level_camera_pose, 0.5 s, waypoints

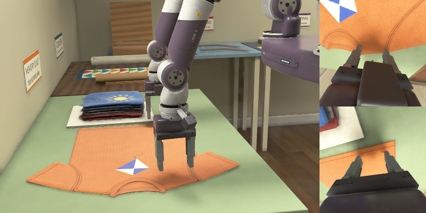R -12 407 1326, 1 100 0, 100 -1 5, 65. L 27 407 910, 1 100 0, 98 -1 18, 65. Base. Camera 456, -1 27 96, 100 3 0
R497602582501600500600499505065 L507602478501600500598499518065 B500500500

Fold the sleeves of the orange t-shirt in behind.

R495604582501600500599499511062 L507604476501600500599499512062
